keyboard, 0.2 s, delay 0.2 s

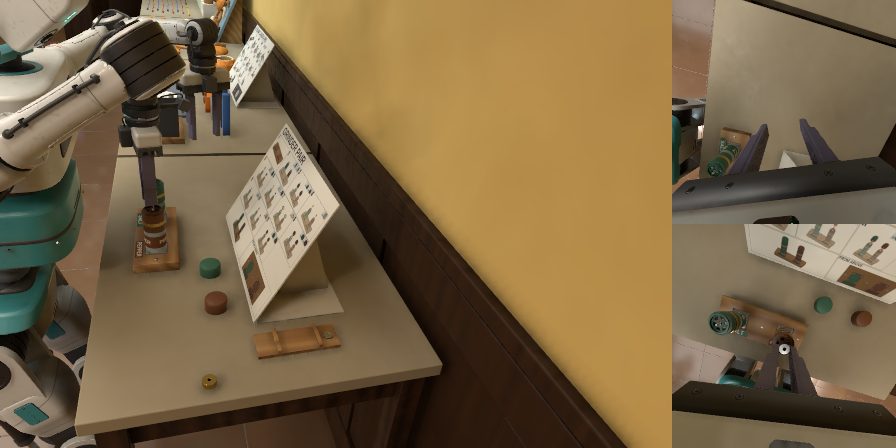R -342 534 937, 0 100 0, 47 0 -88, 19. L -300 510 1272, 0 100 0, 76 0 65, 58. Base. Camera 693, 6 51 86, 99 -11 0

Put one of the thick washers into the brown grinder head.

R> f1 x3
